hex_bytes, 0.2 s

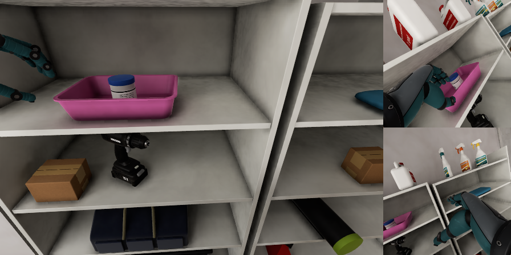R 272 65 84, -57 38 73, 62 -38 69, 96, tips 15 -12 123, 21 106 124, 4 106 125, -13 107 122, -28 104 102. L -295 108 352, 38 77 51, -45 64 -62, 42, tips 15 -18 125, 21 -75 126, 4 -75 125, -13 -76 121, -27 -78 109. Camera 243, 0 51 86, 100 0 0

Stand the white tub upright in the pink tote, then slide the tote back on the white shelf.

done
